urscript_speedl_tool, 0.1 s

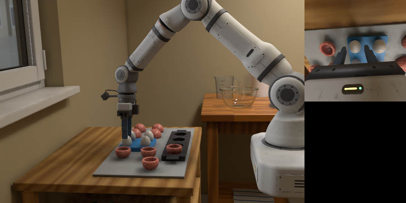R -111 373 1374, -4 99 -14, 16 14 98, 51. Base. Camera 440, -1 18 98, 100 4 0

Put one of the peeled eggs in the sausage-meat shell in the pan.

speedl(in_tool([-0.006, 0.002, 0.033, 0.00, 0.00, 0.00]), a=5)
rq_move(138)
set_base([0.000, 0.000, 0.00])
